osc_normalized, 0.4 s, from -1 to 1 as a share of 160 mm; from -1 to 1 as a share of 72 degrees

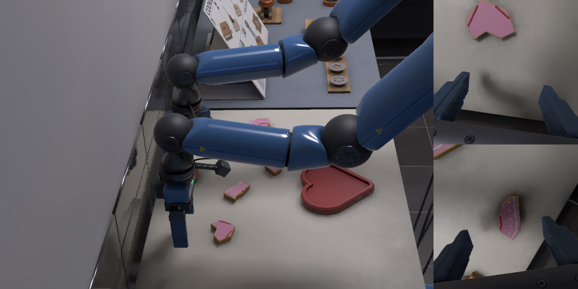R 648 -67 50, 0 0 -100, 85 52 0, 94. L 635 185 57, 0 0 -100, 0 100 0, 94. Base. Camera 421 1297 1014, 10 -82 -56, -100 -8 -6

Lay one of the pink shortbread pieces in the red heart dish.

[0.013, 0.037, -0.124, -0.002, 0.001, -0.017, -0.15, 0.000, 0.000, 0.000, 0.000, 0.000, 0.000, -1.00, 0.000, 0.000, 0.000]
